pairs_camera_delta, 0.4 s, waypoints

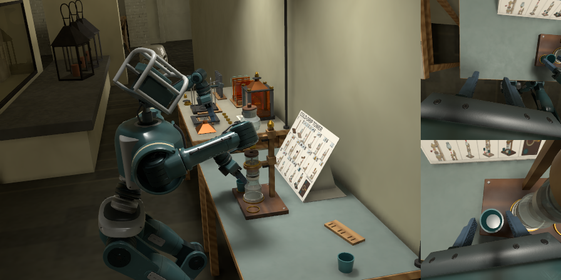R 134 167 1881, 58 65 49, 42 28 -86, 64. L 12 -109 2091, 31 89 34, 0 35 -94, 52. Base. Camera 897, -7 -93 -35

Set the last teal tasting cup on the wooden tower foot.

R: position x=-28 y=-56 z=-40 rotation rx=-0.4 ry=-0.8 rz=+0.5 | L: position x=+0 y=+0 z=+0
